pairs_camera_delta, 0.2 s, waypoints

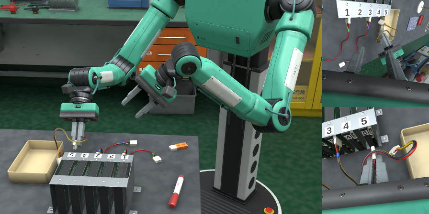R -256 108 1245, -3 95 -30, -99 0 10, 5. L -79 1 1145, -69 60 39, -70 -68 -20, 43. Camera 1607, 1 -89 -45

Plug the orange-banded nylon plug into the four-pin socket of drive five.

R: position x=-1 y=+8 z=-8 rotation rx=+0.1 ry=-2.7 rz=+1.8 grip=-5 | L: position x=+0 y=+0 z=+0
